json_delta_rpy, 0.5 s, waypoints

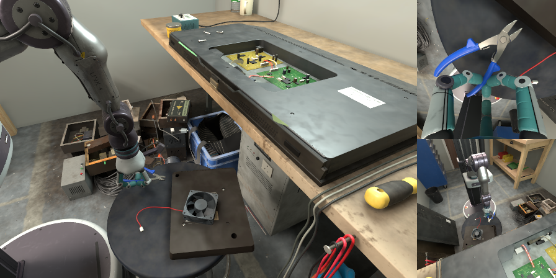R 397 -6 562, -1 0 -100, -35 -94 0, 6, tips 0 -14 111, 7 4 110, -7 4 110. Camera 404 -490 1086, 32 70 -63, 91 -42 -1

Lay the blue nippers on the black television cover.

{"arm": {"position": {"x": 90.9, "y": -43.7, "z": 3.9}, "rotation": {"roll": 0.2, "pitch": -0.4, "yaw": 13.2}, "grip": 0.00, "thumb": {"thumb_x": 0.0, "thumb_y": 7.9, "thumb_z": -4.3}, "index": {"index_x": -4.0, "index_y": -5.0, "index_z": -4.0}, "middle": {"middle_x": 4.0, "middle_y": -5.0, "middle_z": -3.1}}}
